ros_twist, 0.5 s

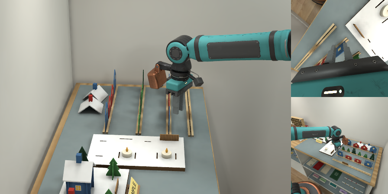R 452 -355 109, 0 0 -100, 72 70 0, 24. Base. Camera 916 1109 893, -21 -88 -44, -98 22 2

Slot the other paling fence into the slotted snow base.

twist: {linear: {x: -0.073, y: -0.099, z: -0.009}, angular: {x: 0.01, y: 0.00, z: -0.68}}
gripper: {position: 0.024}
cmd_vel: {linear: {x: 0.000, y: 0.000}, angular: {z: 0.000}}
